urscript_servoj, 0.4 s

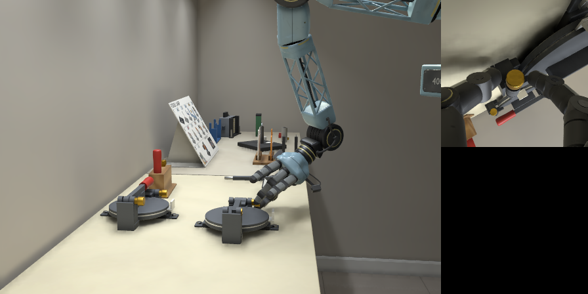R joints 28 73 -24 124 135 77 140, 525 -334 944, 77 4 -64, 39 76 51, 33, tips 0 -29 176, 30 120 161, 0 27 178, -30 120 161. Torso joints 793. Camera 1141 933 1345, -36 -92 -17, -93 36 0
servoj([0.4906, 1.2778, -0.4229, 2.1634, 2.3578, 1.3495, 2.4353])
rq_move(200)
set_thumb([0.000, -0.029, 0.176])
set_index([0.030, 0.120, 0.161])
set_middle([0.000, 0.027, 0.178])
set_ring([-0.030, 0.120, 0.161])
set_torso([0.793])

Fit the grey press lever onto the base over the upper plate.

servoj([0.4914, 1.2740, -0.4238, 2.1725, 2.3564, 1.3535, 2.4308])
rq_move(194)
set_thumb([0.000, -0.031, 0.176])
set_index([0.030, 0.124, 0.157])
set_middle([0.000, 0.029, 0.178])
set_ring([-0.030, 0.124, 0.157])
